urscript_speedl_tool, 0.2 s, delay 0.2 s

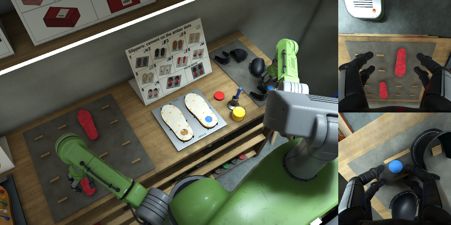R 526 1169 939, 0 100 0, -99 0 -14, 43, tips 18 -30 147, 18 29 147, -18 30 147, -18 -30 147. L -290 1010 368, 0 100 0, -86 0 -51, 95, tips 19 56 147, 18 -55 147, -18 -56 146, -18 56 147. Base. Camera 1192, 0 84 54, 100 0 0

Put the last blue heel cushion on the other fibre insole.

speedl(in_tool([0.000, -0.001, 0.005, 0.00, 0.00, 0.00]), a=5) # right
rq_move(167) # right
set_thumb([0.000, 0.000, 0.000]) # right
set_index([0.000, 0.000, 0.000]) # right
set_middle([0.000, 0.000, 0.000]) # right
set_ring([0.000, 0.000, 0.000]) # right
speedl(in_tool([0.000, 0.000, 0.000, 0.00, 0.00, 0.00]), a=5) # left
rq_move(60) # left
set_thumb([0.000, 0.000, 0.000]) # left
set_index([0.000, 0.000, 0.000]) # left
set_middle([0.000, 0.000, 0.000]) # left
set_ring([0.000, 0.000, 0.000]) # left
set_base([0.000, 0.000, 0.00])
